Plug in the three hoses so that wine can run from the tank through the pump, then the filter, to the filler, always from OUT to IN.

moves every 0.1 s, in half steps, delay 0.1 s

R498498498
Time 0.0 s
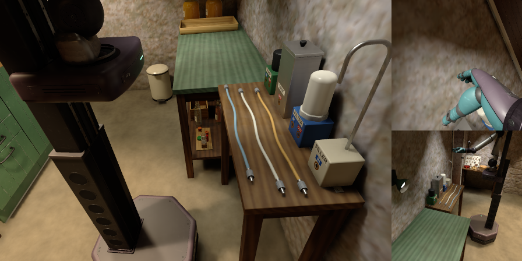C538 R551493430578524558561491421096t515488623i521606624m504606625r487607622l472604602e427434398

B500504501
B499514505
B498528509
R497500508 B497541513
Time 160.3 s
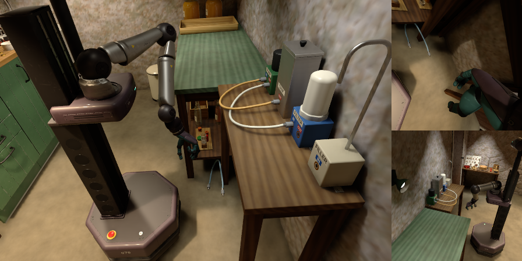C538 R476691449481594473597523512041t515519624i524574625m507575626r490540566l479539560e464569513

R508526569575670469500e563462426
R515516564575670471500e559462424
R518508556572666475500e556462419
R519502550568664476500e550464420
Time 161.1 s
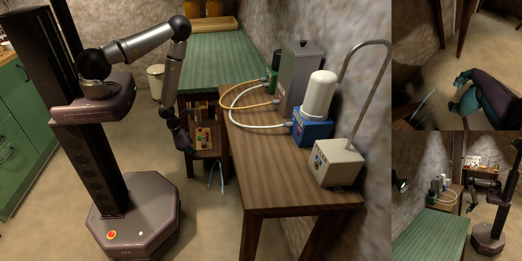C538 R483694469541581541504544410041t515519624i524574625m507575626r490540566l479539560e480558488

R505482529551636487500e523472429
R503482527547628490500e521472429
R499480528542620492500e516476436
R497480528540612495500e514476437
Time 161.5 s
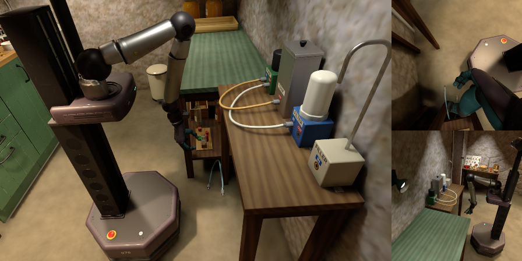C538 R485691473569569519451566443041t515519624i524574625m507575626r490540566l479539560e484553477

R495480528535604496500e511478443
R495480526531594498500e508482449
R495482526527582499500e507482452
R495482526524572500500e503484462
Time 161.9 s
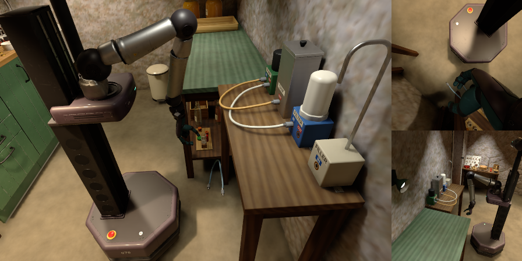C538 R485688476574567492433573488041t515519624i524574625m507575626r490540566l479539560e485550469

R496482522520562500500
R494484519518552501500
R495488515514540501500
R498492512510528500500
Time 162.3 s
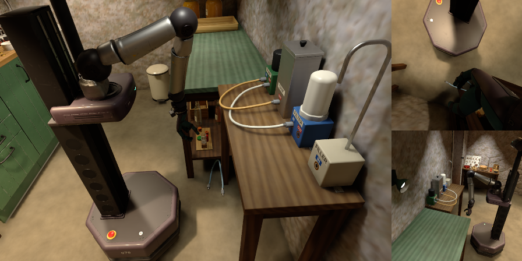C538 R484685479569569476433572517041t515519624i524574625m507575626r490540566l479539560e486548464

R499494506506518499500
hold
hold
R498498500500500500500
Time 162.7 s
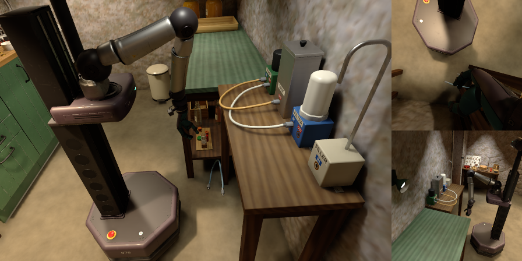C538 R484685480567569473435572524041t515519624i524574625m507575626r490540566l479539560e486547462

hold
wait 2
R498500498
R498504498
R498510498e500510502
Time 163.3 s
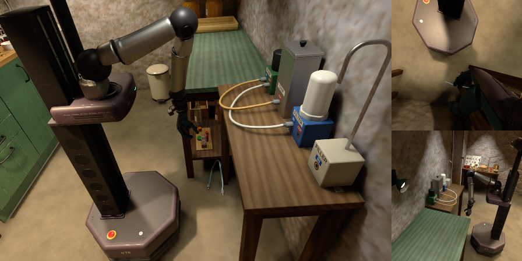C538 R484685480567569473435572523041t515519624i524574625m507575626r490540566l479539560e486548463

R498518498e500518502
R498526498e500526502
R498534498e500536502
R498544500e500544500
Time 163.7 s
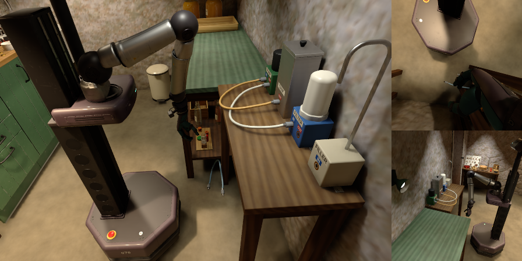C538 R484689480567569473435572523041t515519624i524574625m507575626r490540566l479539560e486551463

R498552500e500554500
R498560500e502562500
R500564498e504566501
R500560498e504562501
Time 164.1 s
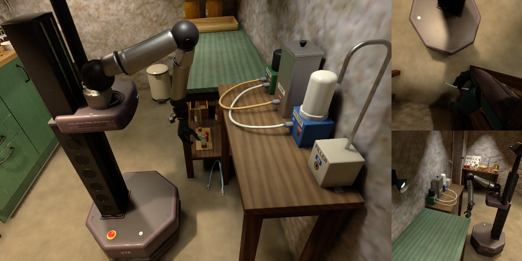C538 R484698480567569473435572523041t515519624i524574625m507575626r490540566l479539560e486561463

R498554498e502554500
R498550500e500550500
R498550500e498552500
R498554500e500556500
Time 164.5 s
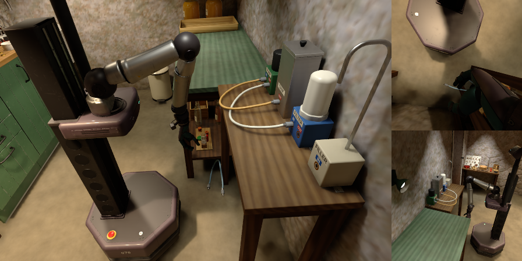C538 R484707480567569473435572523041t515519624i524574625m507575626r490540566l479539560e486569463

R498554500e500554500
R498556498e500556500
R500556498e500558500
R500556498e500556500
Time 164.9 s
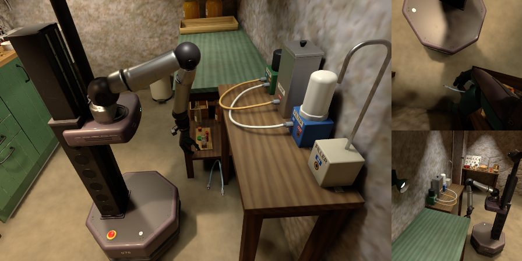C538 R484716480567569473435572523041t515519624i524574625m507575626r490540566l479539560e486578463

R500552500e500554500
R498552500e500554500
R498552500e500552500
R498552500e500554500
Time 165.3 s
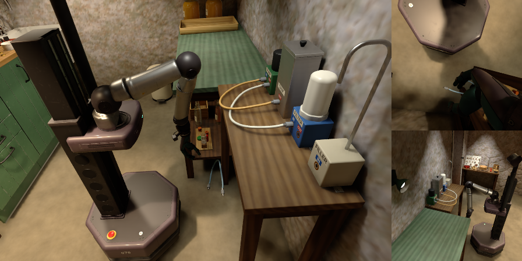C538 R484724480567569473435572523041t515519624i524574625m507575626r490540566l479539560e486587463

R498552498e500554500
R498552498e500554500
R498554498e500554500
R498554500e500554500
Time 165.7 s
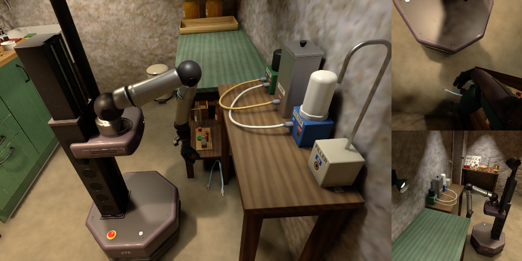C538 R484733480567569473435572523041t515519624i524574625m507575626r490540566l479539560e486596463

R500554500e500554500
R500552500e500554500
R500552500e500554500
R498552500e500554500
